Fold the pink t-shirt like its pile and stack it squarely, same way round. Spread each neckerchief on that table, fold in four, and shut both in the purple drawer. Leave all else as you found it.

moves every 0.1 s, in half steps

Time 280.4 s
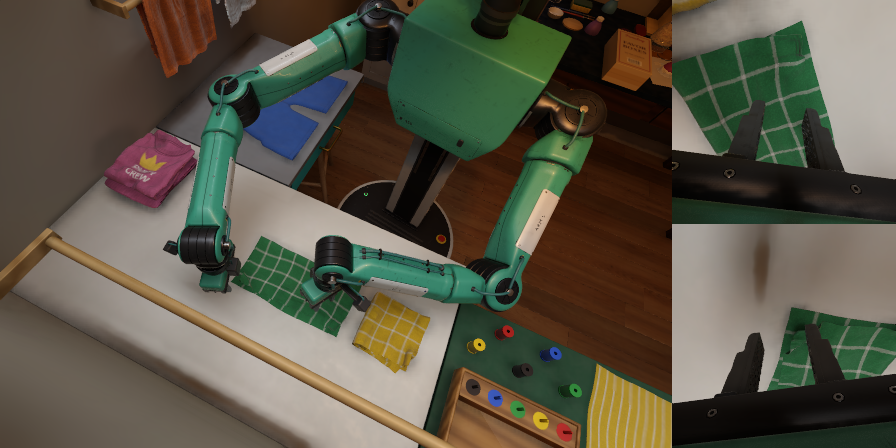C560 R452713324504600506503494600039e454652414 L510710310496599489418491444035e602678314

R511496506501466498500 L477496547494532499500
R509496505501466498500 L476496544496530500500
R510498503502466496500 L476496541496530500500
R510498503502468496500 L473496542496530500500
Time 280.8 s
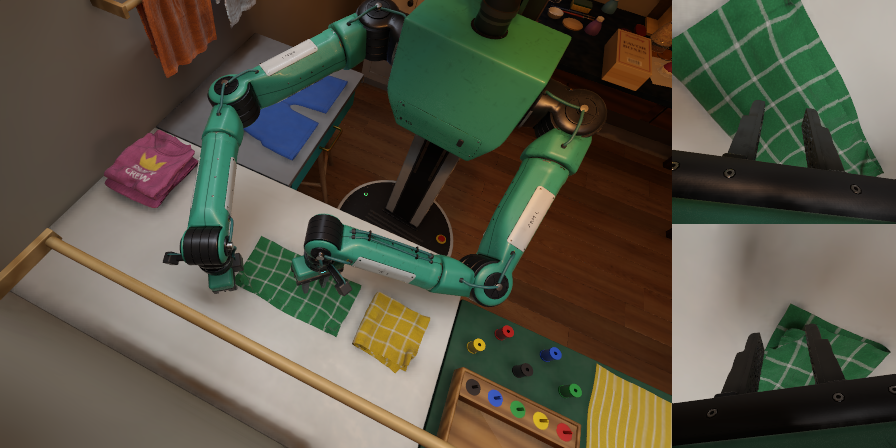C560 R454713325505600508477493597039e454651414 L504710320494599486407490465035e597677316

R509498505501468498500 L472498540496528500500e470486509
R511496506501468498500 L470498539496528498500
R511498506501470498500 L469500538496528498500
R510500503499472497500 L469500538496526498500
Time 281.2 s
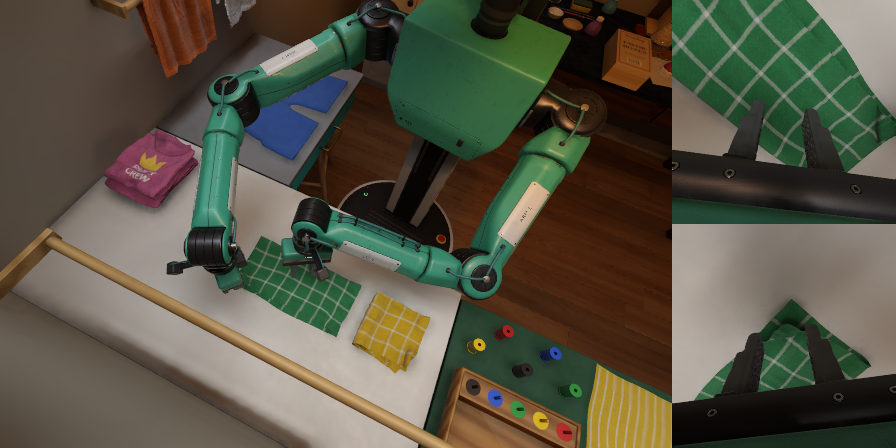C560 R456713326505599510455493589039e454651414 L497710328493599485401491486035e591675319

R509500505499470497500 L470502536496526498500
R509500505501470498500 L467504537496526498500
R509502505501472498500 L468504535496524498500
R509504505499474497500 L469504533496524498500
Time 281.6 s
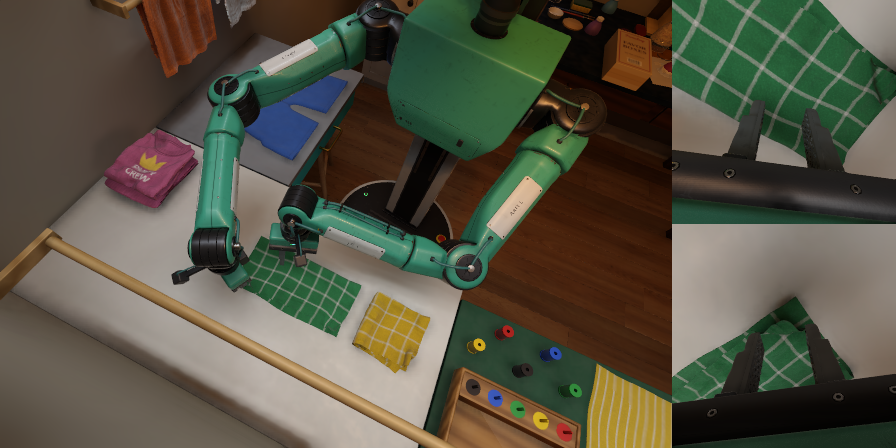C560 R457714327504599511438494578039e454651414 L490711335492598483400492503035e583673324

R509504505499474497500 L467506532498524499500
R509504505499474497500 L467508532496522498500e465484522
R510504503499476497500 L469508529496520498500
R507504504499478497500 L468506526496520498500
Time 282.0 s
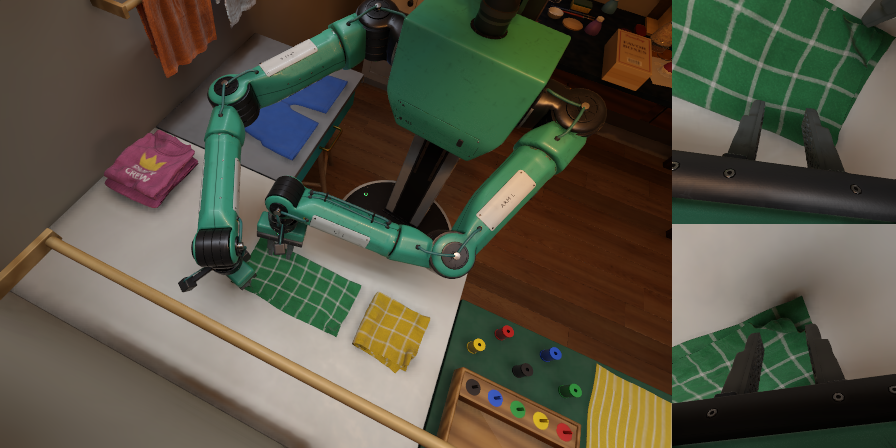C560 R458715328505599511423497564039e454651414 L481713342491598483403495522035e576670328

R507504504499478497500 L470508527497520496500
R507504504499478497500 L471508525497518496500
R507506504499480497500 L472508523499516497500
R505506503499482497500 L474506520499516497500
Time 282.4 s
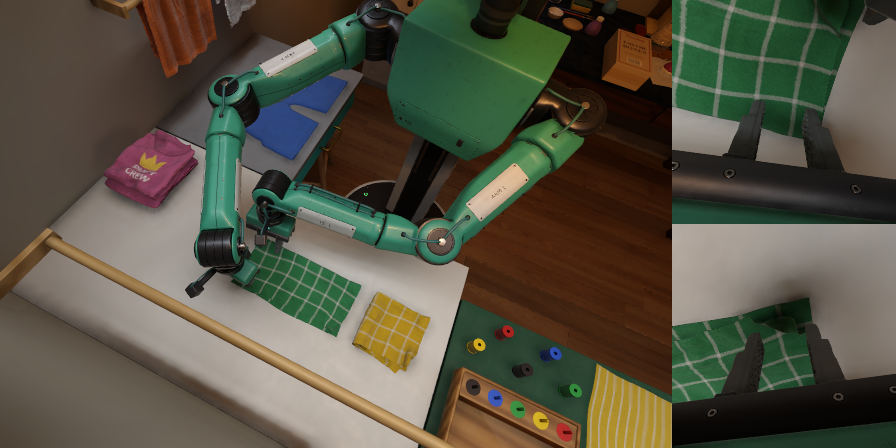C560 R459717328505599511414499550039e454652415 L474716347492598483406498535035e570668335

R505504503498484499500 L474506518498516499500
R505502503498486499500 L478506516498512499500
R505500503500490500500 L488504510498506499500
R504498502500496500500
